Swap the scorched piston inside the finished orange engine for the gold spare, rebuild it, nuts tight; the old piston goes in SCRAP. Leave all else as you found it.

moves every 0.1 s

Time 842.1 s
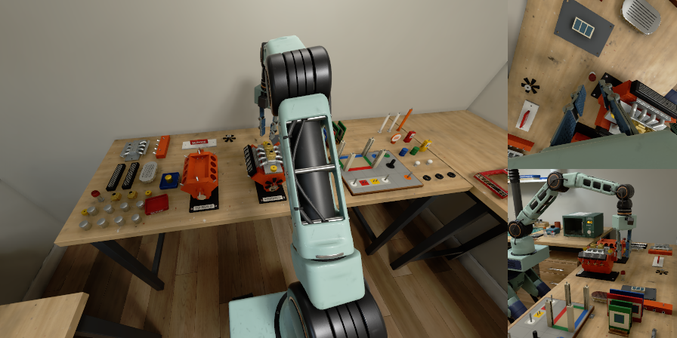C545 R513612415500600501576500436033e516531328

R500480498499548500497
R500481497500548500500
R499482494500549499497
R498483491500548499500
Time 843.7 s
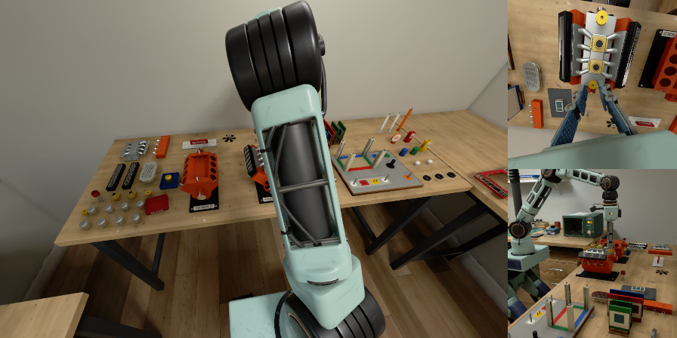C545 R511603396500600500415500448026e506519310

R500505500
R499511500
R499513500
R500511500
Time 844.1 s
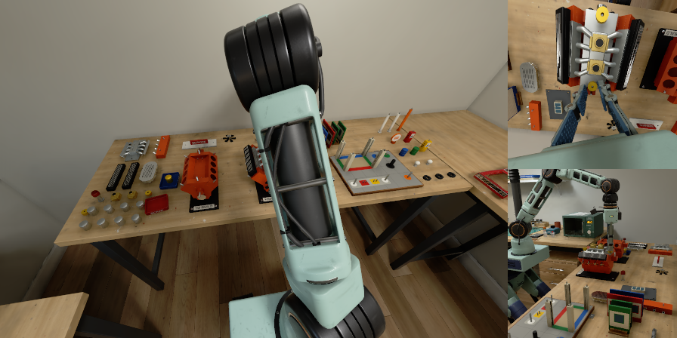C545 R511607396500600500415500448027e505519310

R500507500
hold
hold
R500499500500500500485
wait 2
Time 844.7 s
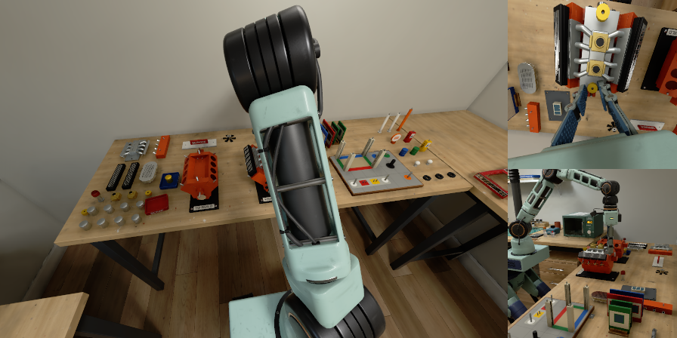C545 R511609396500600500415500448026e505520311

hold
hold
hold
hold
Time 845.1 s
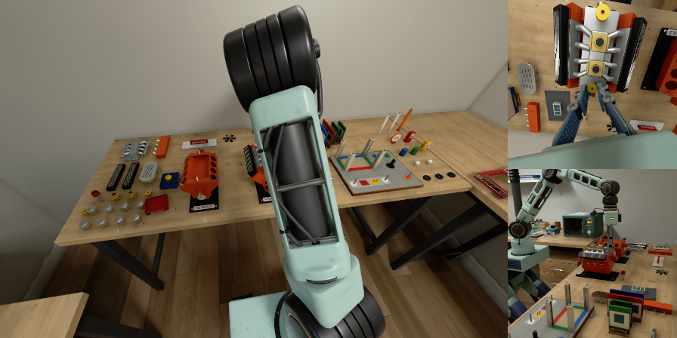C545 R511609396500600500415500448020e505520311

hold
hold
hold
R500500500500482500500
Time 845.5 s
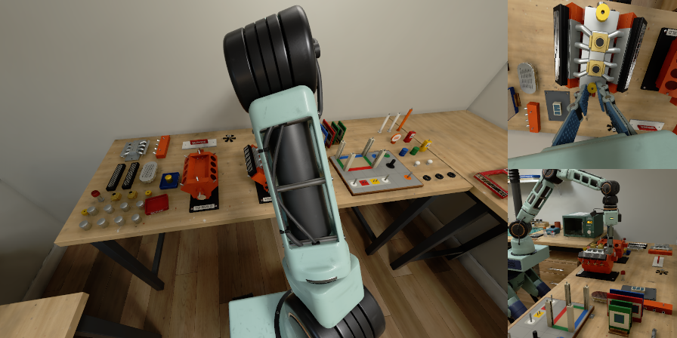C545 R511609396500600500417500445019e505520311

R500500500500462500500
R500500500500451500500
R500500500500445500500
R501500500500443501500
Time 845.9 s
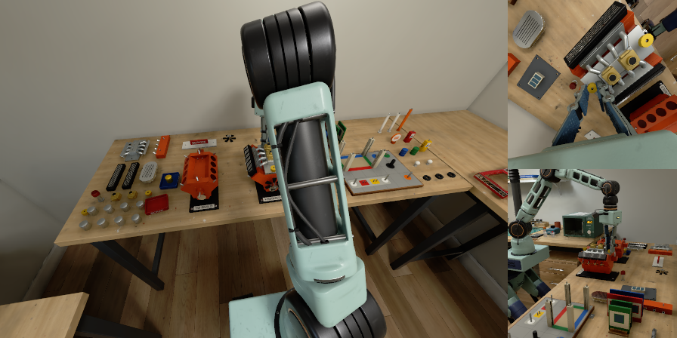C545 R511609396500600500478500403019e509519311

R501500500500442501500
R501500500500441501500
R500500501500442500500
R500500501500443501500
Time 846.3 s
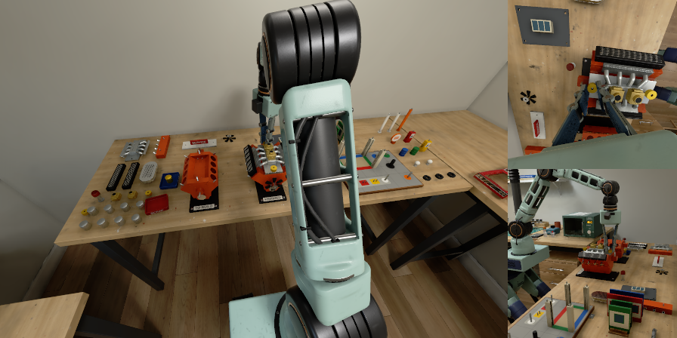C545 R511609396500600500561500421019e514518311

R500500501500443501500
R500500501500442501500
R500500501500441501500
R500500501500442501500
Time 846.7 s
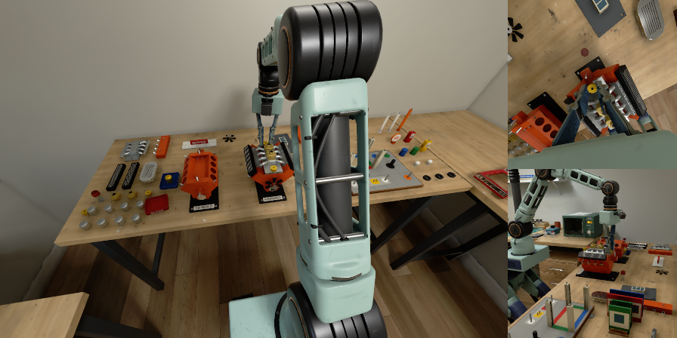C545 R511609396500600500600500496019e519517312

R500500501500442501500
R500500501500442501500
R500500501500441501500
R500500501500442501500
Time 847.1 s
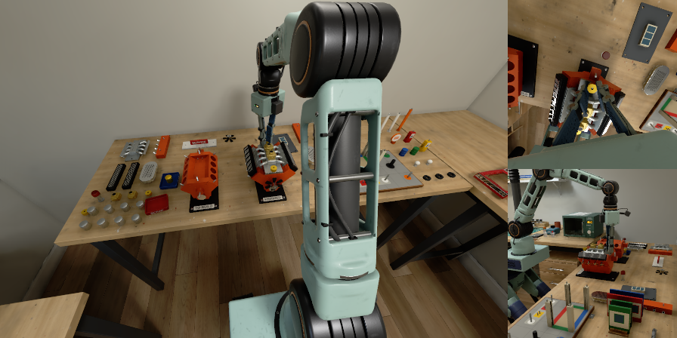C545 R511609396501600500566500575019e524517312

R499500501500442501500
R499500501500443501500
R499500501500442501500
R499500501499442501500
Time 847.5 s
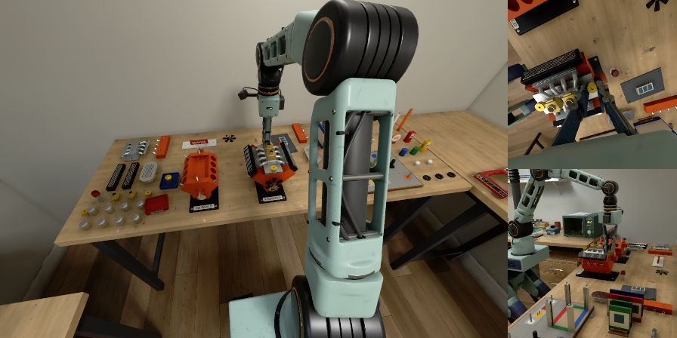C545 R511609396501600500484500599019e528517313

R499500500499442501500
R499500500500442501500
R499500500500443501500
R499500500499449501500
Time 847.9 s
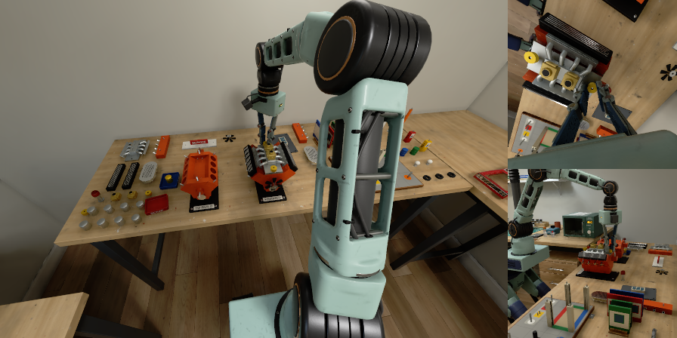C545 R511609396501600500415501553019e533518314

R499500500499456501510e506501502
R500500500500474501507
hold
hold
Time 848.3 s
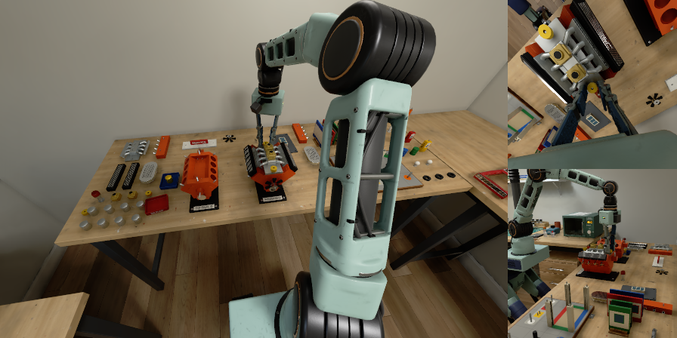C545 R511609396500600500403500523027e535518314

R499498500500502500500
R500490500500510500500
R500483500500521500500
R500487500500537500500
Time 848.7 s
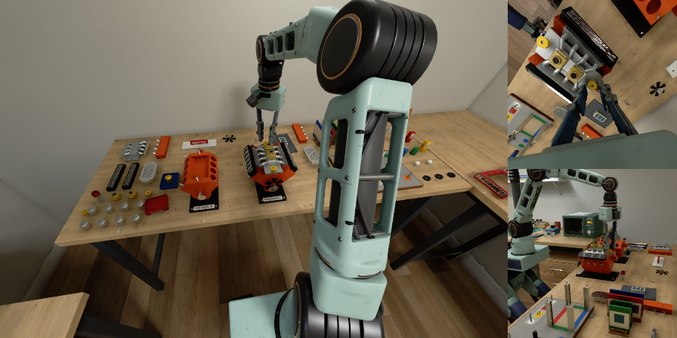C545 R511604396500600500411500545027e534517313

R500496500500550500500
R500500500499555500500
R500500500499556499500
R500500500500557499500
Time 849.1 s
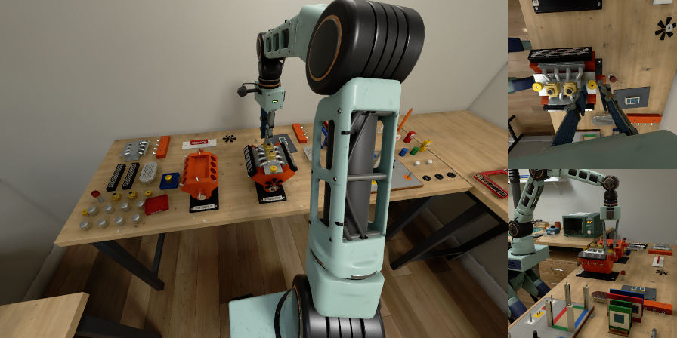C545 R511604396500600500474500596027e530517312

R500500500500557499500
R500500499500556499500
R500501500500556500500
R500500500500556500500
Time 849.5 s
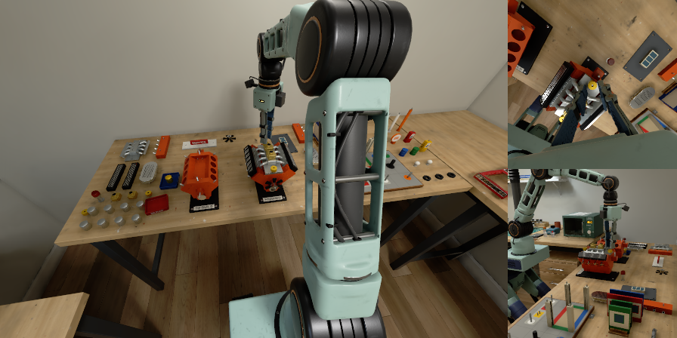C545 R511604396500600500555500583027e526516311

R500500500500557499500
R500500500500557499500
R500500500500557499500
R500500500500556500500
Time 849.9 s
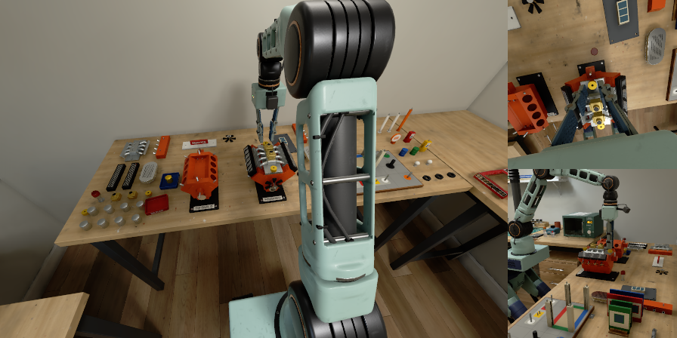C545 R511604396500600500599500513027e521516311

R500501500500556500500
R501501500500557499500
R500500500500557499500
R499500500500556500500
